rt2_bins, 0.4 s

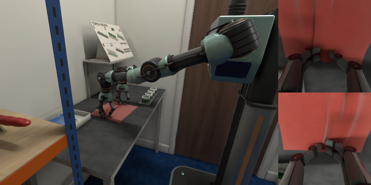R 636 -94 768, 1 0 -100, 100 1 1, 9, tips 0 -16 147, 12 10 147, -12 9 147. L 654 100 767, 1 1 -100, -100 -1 -1, 22, tips 0 20 146, 12 -19 147, -12 -19 147. Base. Camera 195 818 1216, 31 -89 -34, -94 -34 3

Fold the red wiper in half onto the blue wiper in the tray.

0 128 128 127 128 128 128 255 128 128 128 128 123 127 128 124 128 128 128 128 128 128 128 208 128 128 128 128 128 128 128 128 128 128 128 128
